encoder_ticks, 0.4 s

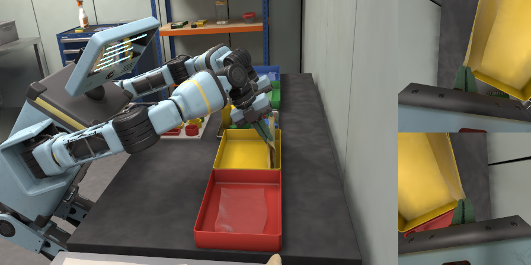R joints 147 16 -93 63 -96 82 -41, 729 -121 129, 47 -2 -88, 88 -4 47, 3. L joints 145 11 -89 56 82 -83 -46, 736 81 126, 47 -1 -88, -88 4 -47, 2. Torso joints 224. Base. Camera 716 -1194 618, -16 91 -39, 99 14 -8
3723,2235,993,2762,954,2986,1583,3,3697,2168,1032,2691,2984,1109,1524,2,224,0,0,2048

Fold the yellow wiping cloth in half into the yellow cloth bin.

3712,2256,987,2816,942,2977,1617,6,3683,2191,1030,2748,2971,1114,1559,0,224,0,0,2048
